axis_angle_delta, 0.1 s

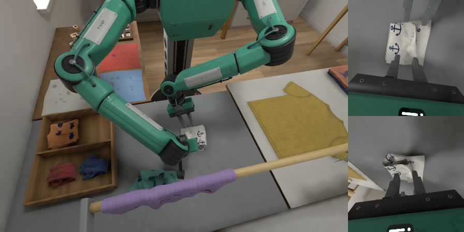R 590 -138 61, -35 45 -83, -16 -90 -42, 28. L 495 -115 61, 48 30 -83, -16 -90 -41, 28. Base. Camera 826 -283 719, -50 15 -85, 24 97 3

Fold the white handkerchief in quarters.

right position: 0.1 -0.5 0.8; rotation: -0.49 0.86 0.14 0.1
left position: -0.1 -0.5 0.9
